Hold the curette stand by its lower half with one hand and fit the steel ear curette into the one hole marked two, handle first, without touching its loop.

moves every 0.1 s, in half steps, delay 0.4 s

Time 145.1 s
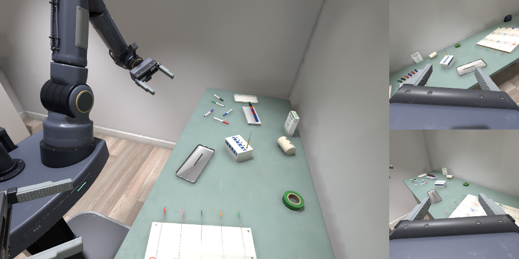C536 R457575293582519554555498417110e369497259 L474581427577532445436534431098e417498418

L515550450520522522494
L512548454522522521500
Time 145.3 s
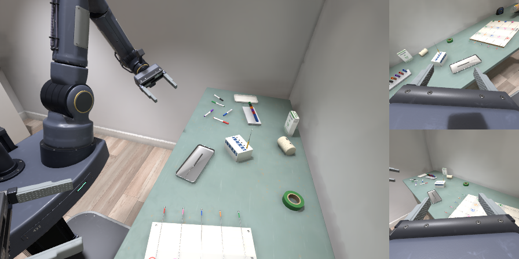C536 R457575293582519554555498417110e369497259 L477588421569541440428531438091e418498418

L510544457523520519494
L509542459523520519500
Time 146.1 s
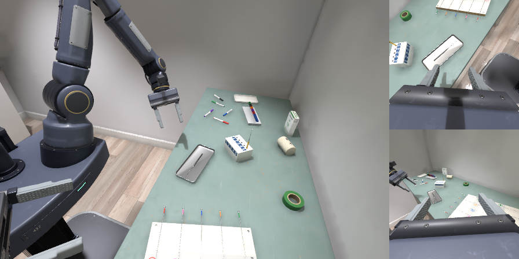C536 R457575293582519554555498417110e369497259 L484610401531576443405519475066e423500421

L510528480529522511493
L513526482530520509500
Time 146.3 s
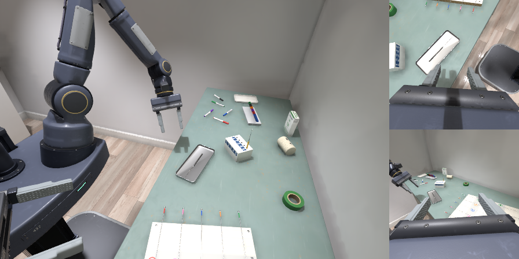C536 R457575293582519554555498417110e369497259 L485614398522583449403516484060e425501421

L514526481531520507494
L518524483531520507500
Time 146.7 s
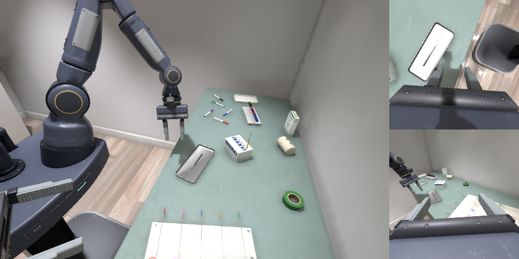C536 R457575293582519554555498417110e369497259 L487620393508593465400509502047e433504421

R497498501 L525514487531522500494e545512465
L530510486530522497500
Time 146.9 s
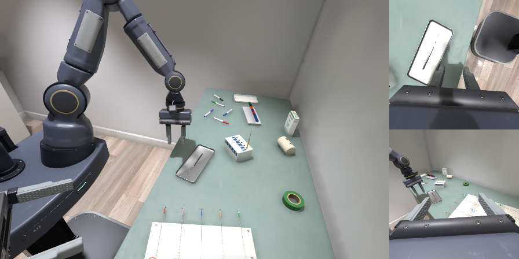C536 R457575293582519554555498417110e369497259 L489623391503597476401506511041e439505419

L533506485530520497495
L538502481529520495500
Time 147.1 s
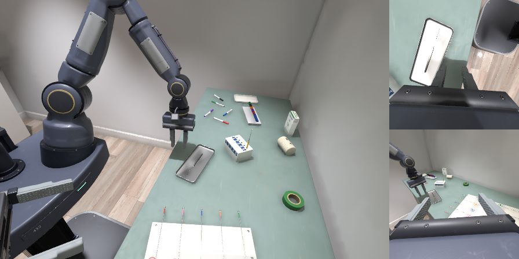C536 R457575293582519554555498417110e369497259 L492626389500599486402503519035e444506415

L536500480524520491500
L532496482520516491500
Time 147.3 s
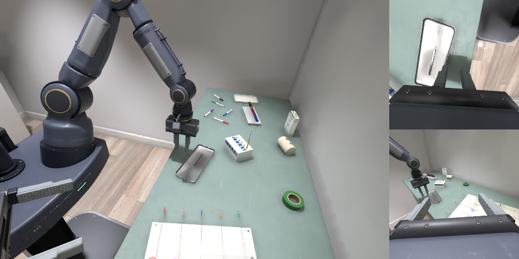C536 R457575293582519554555498417110e369497259 L495627388499600497404500527029e449507411

L529494483515512491500
L521494485510510492500
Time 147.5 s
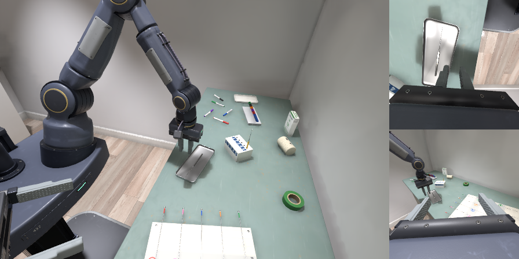C536 R457575293582519554555498417110e369497259 L499628386501600509406498534024e453509406

L514496490504506493500
L506496494503502495500
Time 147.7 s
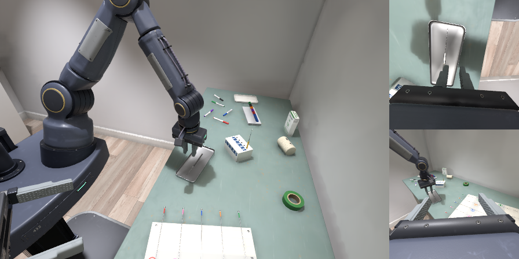C536 R457575293582519554555498417110e369497259 L503628383505598517409498541024e456509401

L501498498
hold
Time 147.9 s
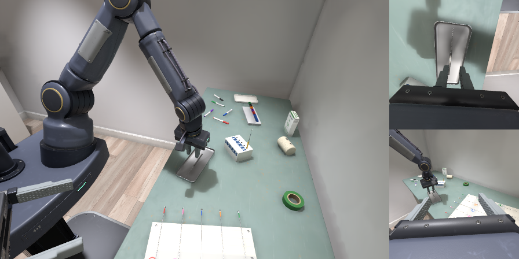C536 R457575293582519554555498417110e369497259 L506627382509597521410499544024e458510397

hold
hold
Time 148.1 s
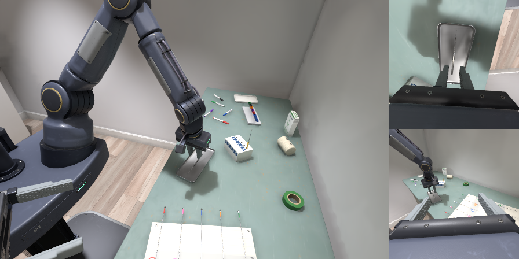C536 R457575293582519554555498417110e369497259 L507627381511597523411500546024e458510395

hold
hold
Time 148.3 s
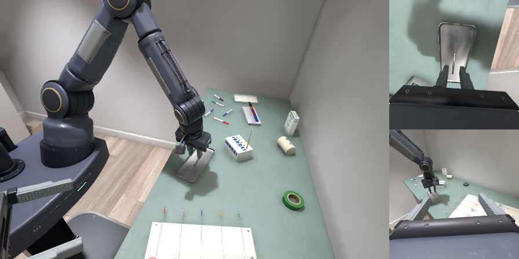C536 R457575293582519554555498417110e369497259 L507627381512596523411500546024e458510395

L497498501
hold
L497498501
L497498501
hold
L497500501
L499506502
L501514503500500500497
L501524503
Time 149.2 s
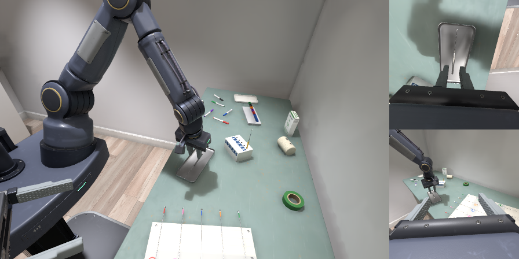C536 R457575293582519554555498417110e369497259 L507627381512597523411500546024e458510395

L501532503
L501532503
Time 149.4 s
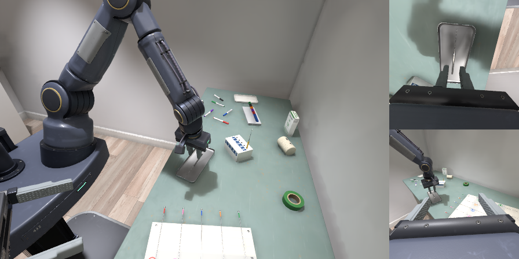C536 R457575293582519554555498417110e369497259 L507627381512597523411500546024e458510395

L501526503498500499496
L499520502
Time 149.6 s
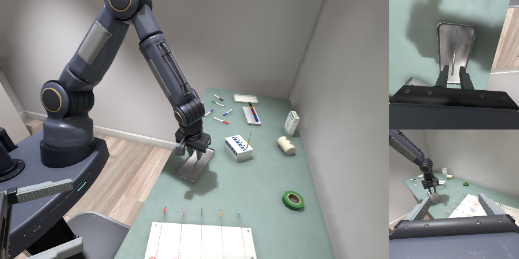C536 R457575293582519554555498417110e369497259 L507629381512597523411500546024e459510394

L499516502
L500510500
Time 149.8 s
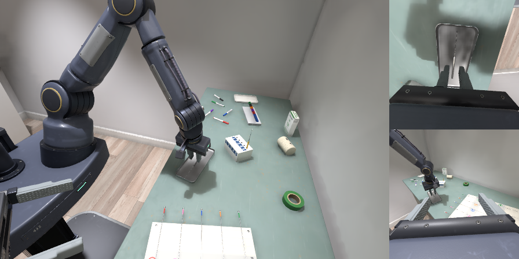C536 R457575293582519554555498417110e369497259 L507633381512597523411500546021e462512393

L500504500
hold
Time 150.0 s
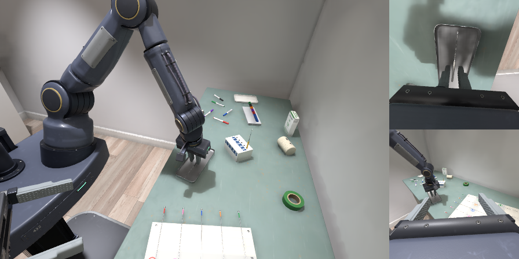C536 R457575293582519554555498417110e369497259 L507636381512597523411500546017e463514392

L497500501500500500497
L497500501500500500497
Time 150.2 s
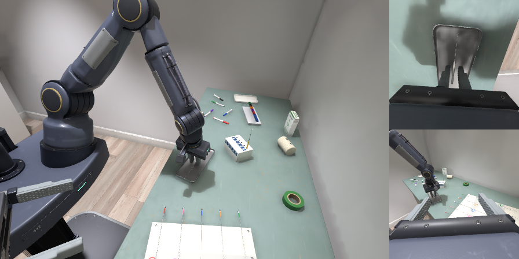C536 R457575293582519554555498417110e369497259 L507638381512597523411500546017e464515392

hold
hold
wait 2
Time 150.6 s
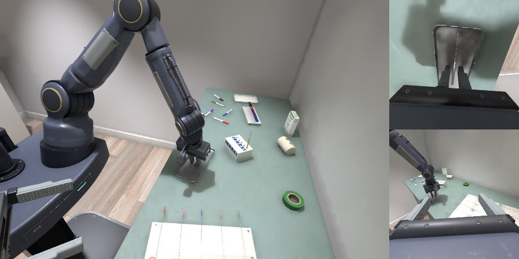C536 R457575293582519554555498417110e369497259 L508638381512597523411500546017e465515391

hold
L498500499
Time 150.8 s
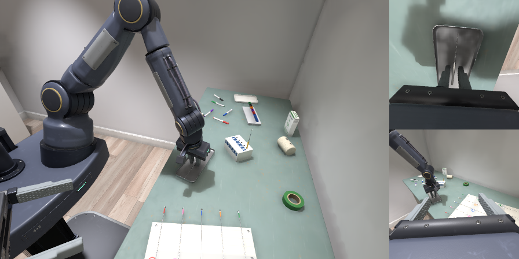C536 R457575293582519554555498417110e369497259 L508638381512597523411500546014e465515391

hold
hold
hold
L499498502500500500486
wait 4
L498498499
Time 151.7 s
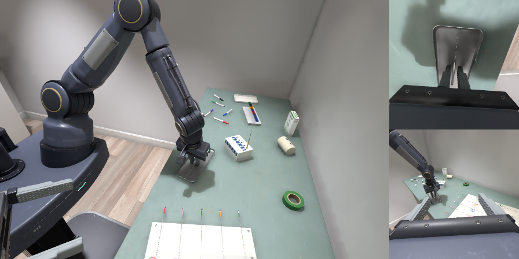C536 R457575293582519554555498417110e369497259 L508638381512597523411500546014e465515391

hold
hold
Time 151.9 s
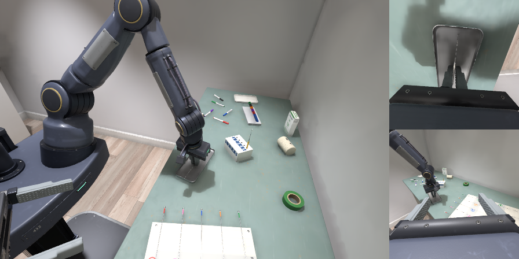C536 R457575293582519554555498417110e369497259 L508638381512597523411500546005e465515391

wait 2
R505506503498498503500 L499490502
R517516506494496506500 L499480502
R533532511491494511500 L499466502497500501500e480486525
R548548518488492516500 L501450503493498500500
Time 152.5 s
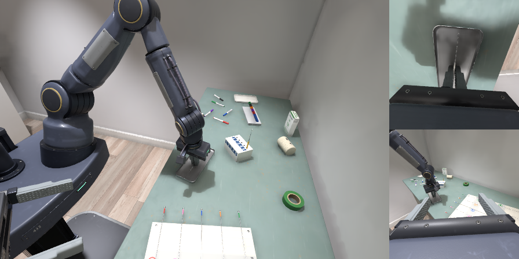C536 R457575293582519554555498417110e369497259 L508638381512597523411500546004e465515391

R560558525483492520500 L507434507484494499500
R568564531480490521500 L514422511476490501500
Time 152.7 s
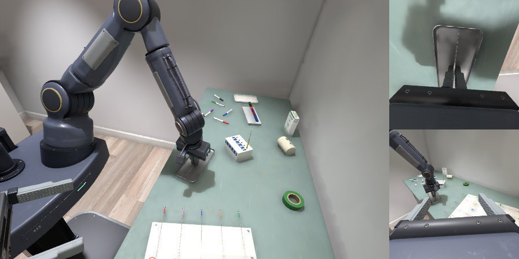C536 R458576293582520554556498417110e370497258 L508637381512597523411500546004e465515392

R571568537479492522500 L521422515468486502500
R572568540479494522500 L525428516467484501500
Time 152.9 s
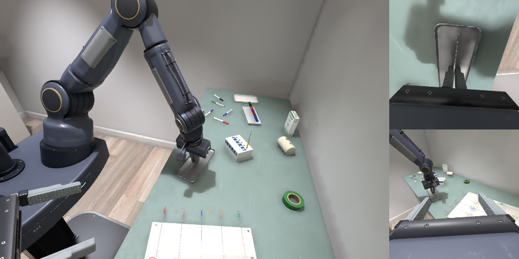C536 R461579294580525555558498418110e374498257 L508634381512597522411500546004e463513394

R570560543481494519500 L528440520465484499500
R569558548482496517500 L530448521465486499500
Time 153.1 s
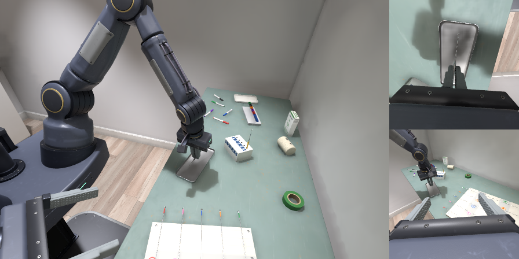C536 R468585296576533556560498420110e382500255 L508627382512598517410503544004e458510399

R568554554483498516500 L531458522464486501500
R567550556484498514500 L532464520464484501500
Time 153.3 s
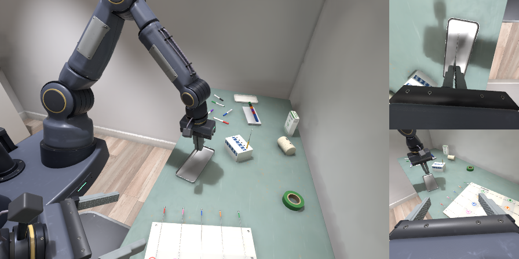C536 R476593300570544556563497423110e393502254 L511619383510599507408507539004e452508405

R568546561485500512500 L534468521465484499500
R564540563486502510500 L533472518465484499500
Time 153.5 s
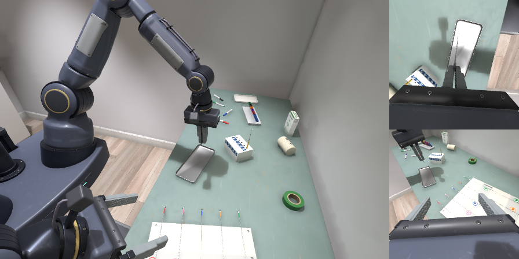C536 R484600305565552554566496425110e403505255 L514612385510599495406511532004e449507410

R564538571489504507500e574558525 L532476520465484499500
R565534573491506506500e572568517 L534480521465484499500
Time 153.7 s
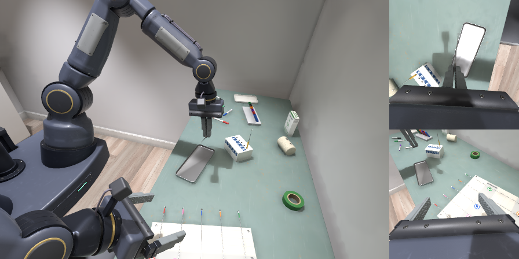C536 R491606310561560552567496426110e412509258 L518608388510598482404515526004e447508414

R560528577492506505500e565562536 L535482519465484499500
R556522577494508501500e555548560 L533484518465486499500
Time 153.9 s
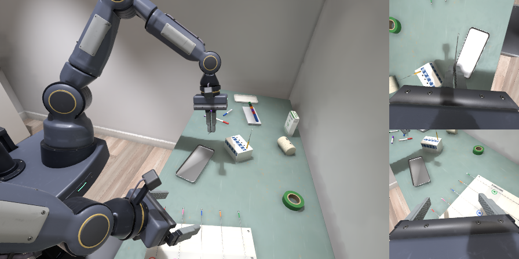C536 R499611317558565549567495426110e421514262 L521604390511595470403517518004e447509417

R553520585498510499500e546540581 L532488520465486499500
R552516587501510498500e539538588 L532490520465484499500
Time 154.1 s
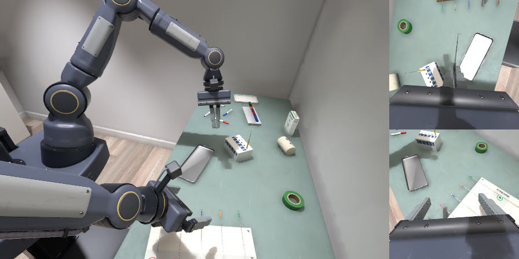C536 R506616324556569545567494426110e429520264 L525602392513590459402519509004e448512421

R548514589501510498500e532538593 L535492519465484499500
R545510591502512497500e524538595 L536494518463484498500
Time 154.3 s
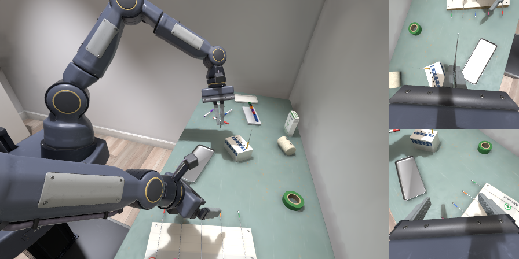C536 R513619332556572542565494424110e436527267 L529600394516584448402519501004e450515424

R541506594504514493500e517538598 L533498518465484499500
R537504596507514493500 L532500517465484499500
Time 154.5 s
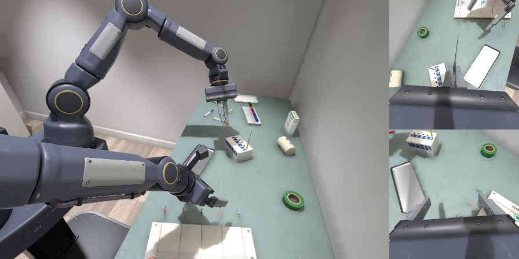C536 R519622342557572539562493422110e441531275 L533599396518577439402518494004e452519428

R531502597508514491500 L532502517465484499500e516562536
R528502600511516490500 L532506517465486499500e516570536
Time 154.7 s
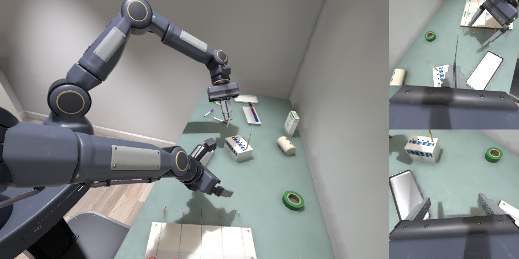C536 R525624351558572537560493420110e445535285 L537598399522568430403517485004e454523432

R522500594512516489500 L530508516467486501500
R517498586512514489500 L528510512469486500500
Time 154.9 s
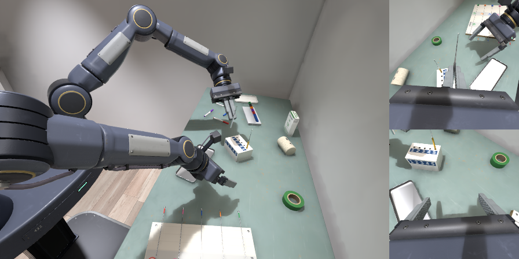C536 R530625361561571535555493417110e447540295 L541598401526558423404514477004e456529435

R511496570511512490500 L518512509477488500500
R504496554510510492500 L513514506482492498500
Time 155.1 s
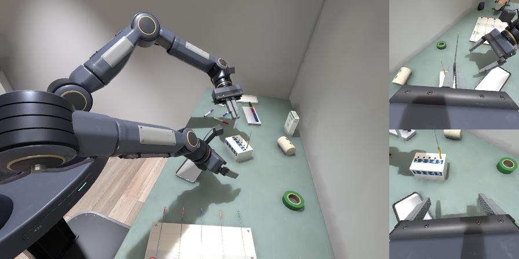C536 R534626372565568534551494414110e448544305 L545598403531548418405510470004e457535439

R502496534507506493500 L507514504491496499500
R499496521 L504514500
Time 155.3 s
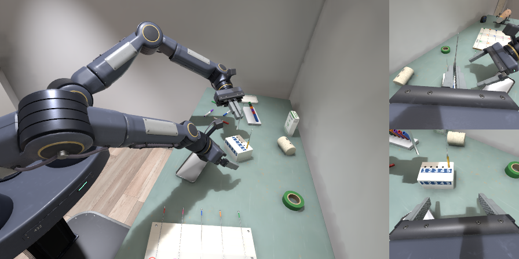C536 R536626382569565533546496411110e447549315 L549599405535538414407506465004e459542442

R497496508502500497500 L501508498
L497502498500500500500
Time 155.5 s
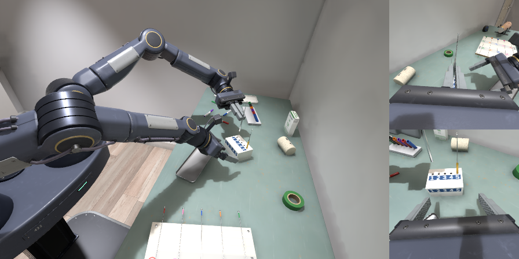C536 R538627390572561532541498409110e446554322 L551601406539530413408502460004e460547444

hold
hold
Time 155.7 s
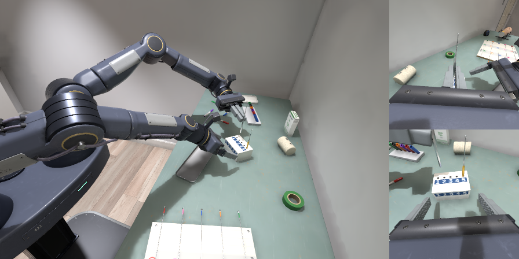C536 R539627394575559531539500408110e445556326 L552603407540526412409500458004e460551444

hold
hold
